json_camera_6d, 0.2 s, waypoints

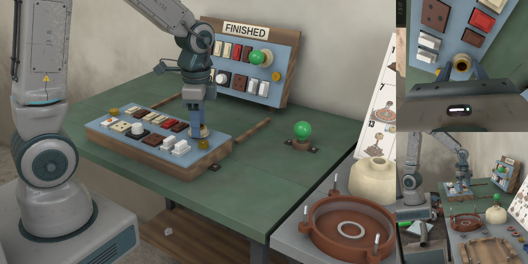R 1 -13 1087, 4 88 46, 18 -46 87, 52. Camera 565, -4 -88 -47
{"arm": {"position": [0.001, -0.013, 1.087], "rotation": [-0.982, -0.052, 0.180, 0.183, -0.463, 0.867], "gripper": 0.052}}

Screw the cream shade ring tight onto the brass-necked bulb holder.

{"arm": {"position": [0.001, -0.013, 1.087], "rotation": [-0.985, -0.046, 0.169, 0.171, -0.464, 0.869], "gripper": 0.052}}
